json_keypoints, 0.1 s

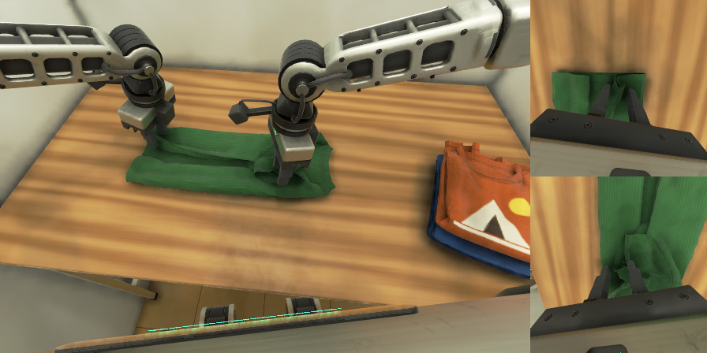R 374 -65 846, -8 10 -99, 99 9 -7, 30. L 509 201 829, 8 21 -97, 91 -42 -2, 30. Base. Head -6 57. Camera 109 -7 1246, 54 -5 -84, -10 -99 0
{"right": {"points": [383.4, -76.8, 964.6, 349.0, -67.4, 847.3, 399.2, -62.8, 843.8]}, "left": {"points": [499.7, 175.1, 946.3, 532.1, 190.1, 829.0, 486.4, 211.2, 829.9]}, "base": [0.0, 0.0, 0.000], "head": [-0.101, 1.001]}

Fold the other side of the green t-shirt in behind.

{"right": {"points": [377.0, -75.1, 977.5, 342.5, -65.8, 860.2, 392.6, -61.1, 856.7]}, "left": {"points": [488.9, 177.5, 960.0, 521.2, 192.5, 842.6, 475.5, 213.6, 843.6]}, "base": [0.0, -0.1, 0.000], "head": [-0.102, 1.000]}
